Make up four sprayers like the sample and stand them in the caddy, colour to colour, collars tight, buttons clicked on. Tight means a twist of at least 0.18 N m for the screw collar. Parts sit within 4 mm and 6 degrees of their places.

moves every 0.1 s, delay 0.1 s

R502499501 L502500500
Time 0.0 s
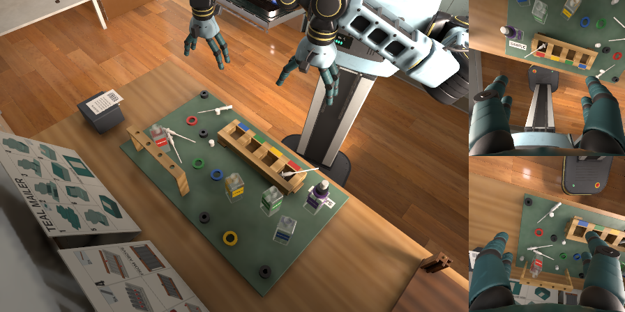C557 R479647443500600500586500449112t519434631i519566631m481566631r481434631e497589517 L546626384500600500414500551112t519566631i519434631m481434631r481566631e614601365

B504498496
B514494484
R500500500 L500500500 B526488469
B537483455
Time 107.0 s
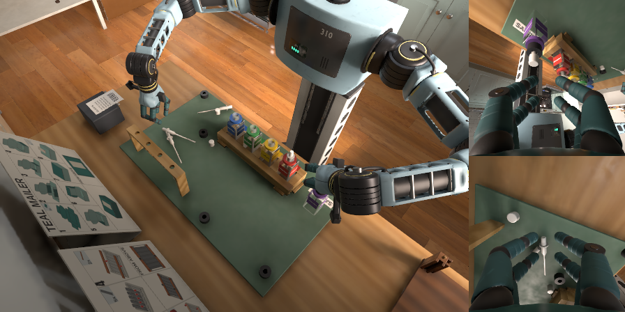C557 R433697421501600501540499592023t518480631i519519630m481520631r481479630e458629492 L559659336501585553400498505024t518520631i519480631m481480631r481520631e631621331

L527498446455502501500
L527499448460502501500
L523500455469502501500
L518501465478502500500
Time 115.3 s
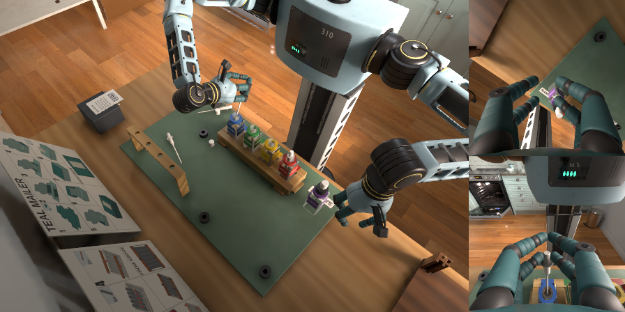C557 R508655416566537565571500429000t518494631i519508631m481512632r481488631e467598448 L570659313500600500400500508024t518520631i519480631m481480631r481520631e642618336

R480511482
R478512479
R486517487
R496522498
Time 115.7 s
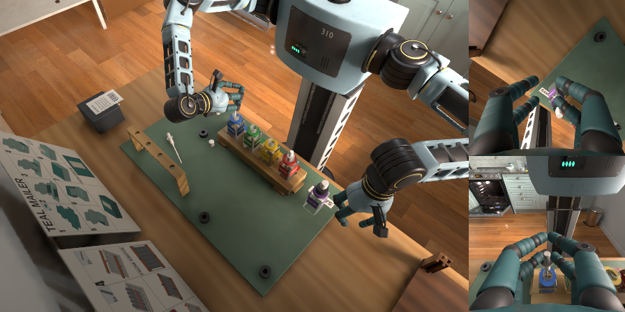C557 R502659410566537565570500429000t518494631i519508631m481512632r481488631e468603442 L570659313500600500400500508024t518520631i519480631m481480631r481520631e642618336

R503525504
R503525505
R502524503e498520498
R500522502
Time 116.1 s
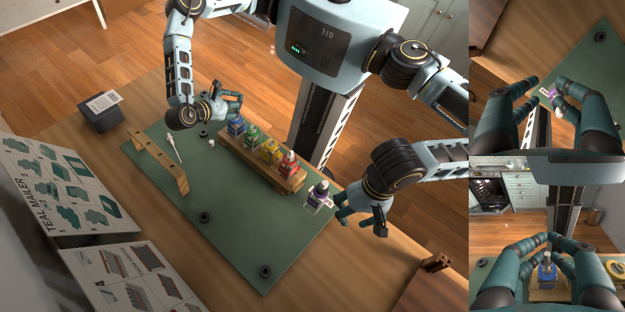C557 R503667411566537565571500429000t518494631i519508631m481512632r481488631e468607441 L570659313500600500400500508024t518520631i519480631m481480631r481520631e642618336

R500518502m500495498
R500513502
R500508502
hold
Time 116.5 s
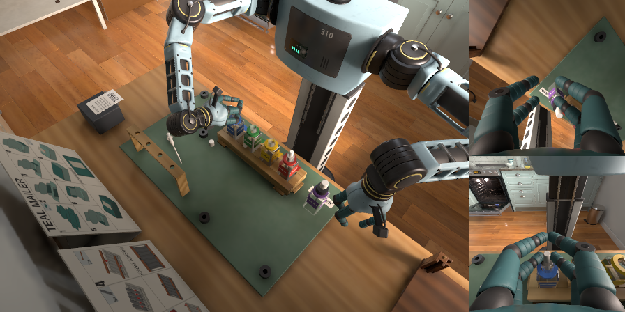C557 R503672411566537565571500429000t518494631i519508631m481512632r481488631e468612441 L570659313500600500400500508024t518520631i519480631m481480631r481520631e642618336

hold
hold
hold
hold
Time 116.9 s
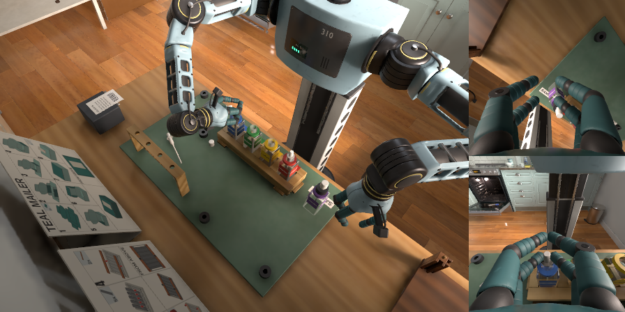C557 R503672411566538565571500429000t518494631i519508631m481512632r481488631e468612441 L570659313500600500400500508024t518520631i519480631m481480631r481520631e642618336

hold
Ri500498499m500496498r500504498
Rt500496500i500502500m500499499r500501499
Rt500489501i500508501m500505500r500495500
Rt500486501i500512501m500508500r500493500
Ri500510500m500508500r500492500
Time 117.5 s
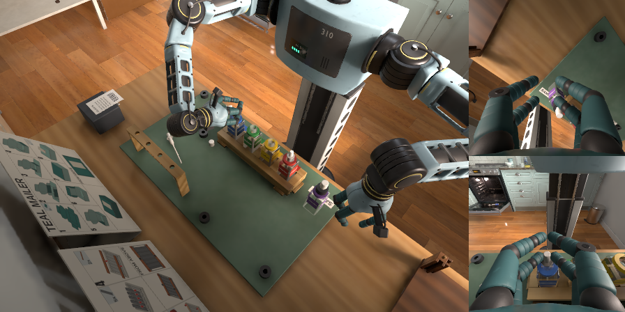C557 R503672411566538565571500429008t518488631i519512631m481514631r481486631e468612441 L570659313500600500400500508024t518520631i519480631m481480631r481520631e642618336

Rm500505500r500495500
Rr500498500
hold
hold
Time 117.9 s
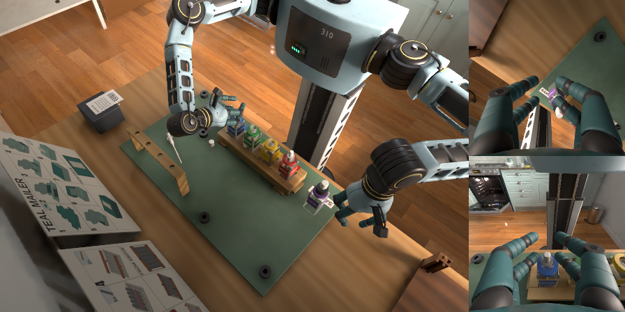C557 R503672411566538565571500429024t518480632i519520631m481520631r481480631e468612441 L570659313500600500400500508024t518520631i519480631m481480631r481520631e642618336

hold
R500489501
R500479501
R497469502498498501500
R492466503495495504500t500499500i500501500m500501500r500499500
R480476504489491509500
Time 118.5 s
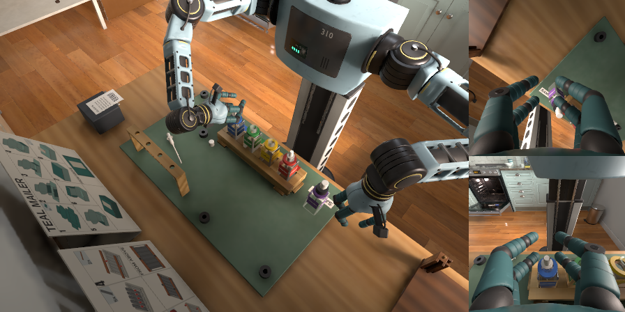C557 R502666411565539565571500430024t518480632i519520631m481520631r481480631e467607443 L570659313500600500400500508024t518520631i519480631m481480631r481520631e642618336

R468490505483486514500
R457505506475481519500
R453515508469477522500
R452521508463474523500
